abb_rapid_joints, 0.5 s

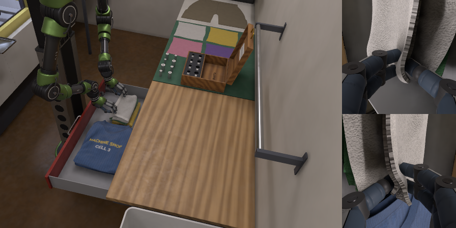R joints -73 -33 97 -12 -59 70, 245 -84 764, 78 13 -62, 61 9 79, 0, tips 0 -6 146, 12 8 147, -12 8 147. L joints -70 -32 96 -12 -60 68, 254 86 764, 78 -10 -62, -61 8 -79, 1, tips 0 12 146, 12 -5 147, -12 -6 148. Torso joints 735. Base. Camera 780 -1331 2128, -9 70 -71, 97 22 9
T_ROB_R: MoveAbsJ [-73.1,-32.8,96.7,-12.4,-58.7,70.1], vmax, fine, tool0;
T_ROB_R: g_MoveTo 0.0;
T_ROB_R: Set_thumb [0.0,-6.2,146.5];
T_ROB_R: Set_index [11.5,8.1,147.1];
T_ROB_R: Set_middle [-11.5,7.7,146.9];
T_ROB_L: MoveAbsJ [-69.9,-31.9,96.5,-12.2,-59.6,68.3], vmax, fine, tool0;
T_ROB_L: g_MoveTo 1.2;
T_ROB_L: Set_thumb [0.0,12.5,146.2];
T_ROB_L: Set_index [11.5,-5.2,146.8];
T_ROB_L: Set_middle [-11.5,-6.4,147.6];
Set_torso [735.5];
Set_base [0.0,0.0,0.0];

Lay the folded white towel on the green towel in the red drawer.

T_ROB_R: g_MoveTo 26.6;
T_ROB_R: Set_thumb [0.0,-21.8,145.4];
T_ROB_R: Set_index [11.5,20.1,146.7];
T_ROB_R: Set_middle [-11.5,20.5,146.3];
T_ROB_L: MoveAbsJ [-69.9,-31.9,96.5,-12.2,-59.7,68.2], vmax, fine, tool0;
T_ROB_L: g_MoveTo 27.2;
T_ROB_L: Set_thumb [0.0,22.3,145.4];
T_ROB_L: Set_index [11.5,-20.6,146.3];
T_ROB_L: Set_middle [-11.5,-21.6,146.0];
